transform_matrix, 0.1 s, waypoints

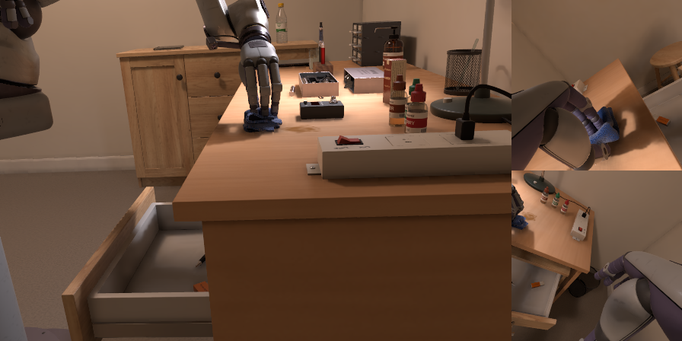R 477 137 960, 0 0 -100, 80 60 0, 106, tips 16 -12 136, 28 115 137, 6 116 138, -18 116 134. L 429 556 774, 26 -12 -96, -88 38 -29, 20, tips 16 -33 137, 24 -69 138, 5 -70 138, -13 -70 133. Camera 1140 126 942, -81 48 -32, 52 85 -5
right matrix: -0.604 0.797 0.000 0.477 0.797 0.604 0.000 0.137 0.000 0.000 -1.000 0.960; gripper: 0.106; thumb: 0.016 -0.012 0.136; index: 0.028 0.115 0.137; middle: 0.006 0.116 0.138; ring: -0.018 0.116 0.134
left matrix: -0.402 -0.877 0.264 0.429 -0.916 0.385 -0.117 0.556 0.001 -0.289 -0.957 0.774; gripper: 0.020; thumb: 0.016 -0.033 0.137; index: 0.024 -0.069 0.138; middle: 0.005 -0.070 0.138; ring: -0.013 -0.070 0.133

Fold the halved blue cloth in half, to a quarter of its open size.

left matrix: -0.402 -0.884 0.240 0.427 -0.916 0.387 -0.108 0.557 0.002 -0.263 -0.965 0.774; gripper: 0.025; thumb: 0.016 -0.030 0.137; index: 0.024 -0.074 0.138; middle: 0.005 -0.074 0.138; ring: -0.014 -0.075 0.133
